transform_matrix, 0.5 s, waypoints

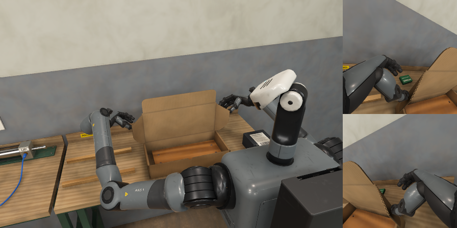R 642 -125 1072, 3 82 -57, 100 -2 3, 56, tips 17 11 123, 27 83 125, 6 83 125, -16 83 121. L 652 363 1071, 1 -82 -57, -100 1 -3, 55, tips 17 -11 123, 27 -83 125, 6 -83 125, -16 -83 121. Base. Camera -367 383 1688, 85 -19 -50, -24 -97 -5
right matrix: -0.018 0.999 0.034 0.642 0.574 -0.018 0.819 -0.125 0.819 0.034 -0.573 1.072; gripper: 0.056; thumb: 0.017 0.011 0.123; index: 0.027 0.083 0.125; middle: 0.006 0.083 0.125; ring: -0.016 0.083 0.121
left matrix: -0.032 -0.999 0.008 0.652 -0.573 0.011 -0.819 0.363 0.819 -0.031 -0.573 1.071; gripper: 0.055; thumb: 0.017 -0.011 0.123; index: 0.027 -0.083 0.125; middle: 0.006 -0.083 0.125; ring: -0.016 -0.083 0.121
base: 0.000 0.000 0.000

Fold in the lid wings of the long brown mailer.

right matrix: -0.021 0.999 0.030 0.624 0.489 -0.016 0.872 -0.095 0.872 0.033 -0.489 1.077; index: 0.027 0.083 0.124; middle: 0.006 0.084 0.125; ring: -0.016 0.082 0.121
left matrix: -0.032 -0.999 0.005 0.634 -0.489 0.011 -0.872 0.331 0.872 -0.031 -0.489 1.071; gripper: 0.056; thumb: 0.017 -0.011 0.124; index: 0.026 -0.083 0.125; middle: 0.006 -0.084 0.124
base: 0.000 0.000 0.001
